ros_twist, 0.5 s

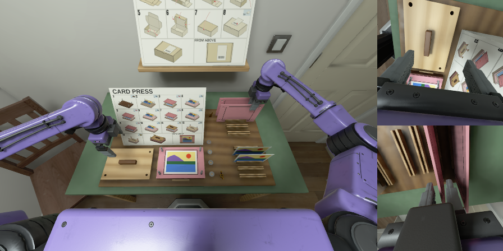R 595 -321 150, 0 0 -100, 100 1 0, 24. L 375 299 176, 0 0 -100, 100 0 0, 94. Base. Head 0 57. Camera 120 0 704, 54 0 -84, 0 -100 0

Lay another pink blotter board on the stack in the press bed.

right_twist: {linear: {x: 0.001, y: -0.001, z: 0.009}, angular: {x: 0.00, y: 0.00, z: 0.00}}
right_gripper: {position: 0.000}
left_twist: {linear: {x: 0.000, y: 0.000, z: 0.000}, angular: {x: 0.00, y: 0.00, z: 0.00}}
left_gripper: {position: 0.094}
cmd_vel: {linear: {x: 0.000, y: 0.000}, angular: {z: 0.000}}
head: {pan: 0.00, tilt: 0.00}
